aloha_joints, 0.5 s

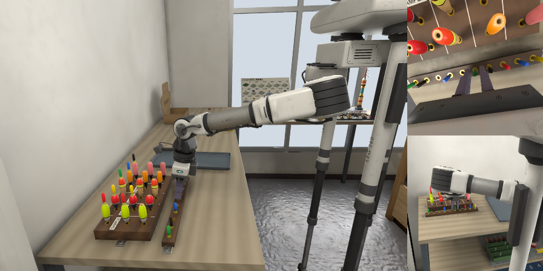R joints -71 98 106 97 87 64 -23, 758 215 42, 17 -1 -99, -5 -100 0, 21. Torso joints 618. Base. Camera 657 866 457, 2 -95 -32, -100 -2 -2
[-1.234, 1.719, 1.849, 1.694, 1.523, 1.124, -0.400, 0.19, 0.618, 0.000, 0.000, 0.000]

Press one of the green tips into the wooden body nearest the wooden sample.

[-1.232, 1.715, 1.853, 1.693, 1.527, 1.121, -0.401, 0.00, 0.618, 0.000, 0.000, 0.000]
